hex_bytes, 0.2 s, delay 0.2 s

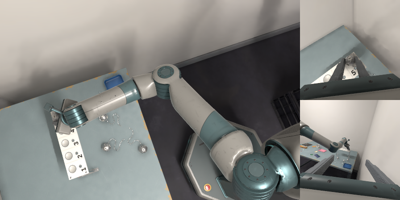R 260 825 621, -81 27 -53, -54 1 84, 128. L -395 1148 176, -54 84 10, 18 0 98, 39. Camera 1349, 0 98 21, 100 0 0

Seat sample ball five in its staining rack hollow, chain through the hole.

8008008008008008000007FD802805800800800BD5
